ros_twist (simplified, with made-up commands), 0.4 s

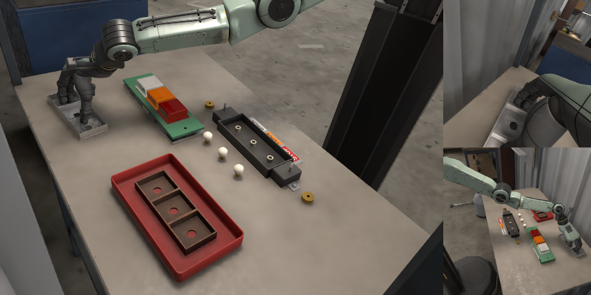R 699 -532 27, 26 -3 -97, -14 -99 0, 78, tips 19 8 149, 31 105 150, 8 105 150, -14 48 79. Base. Camera 1071 214 597, -61 -44 -65, -65 75 10

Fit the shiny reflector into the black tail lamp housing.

twist: {linear: {x: -0.001, y: 0.001, z: -0.006}, angular: {x: 0.00, y: 0.00, z: 0.00}}
gripper: {position: 0.077}
thumb: {thumb_x: 0.000, thumb_y: 0.000, thumb_z: 0.000}
index: {index_x: 0.000, index_y: -0.003, index_z: 0.000}
middle: {middle_x: -0.001, middle_y: -0.003, middle_z: 0.000}
ring: {ring_x: 0.000, ring_y: 0.000, ring_z: 0.000}
cmd_vel: {linear: {x: 0.000, y: 0.000}, angular: {z: 0.000}}
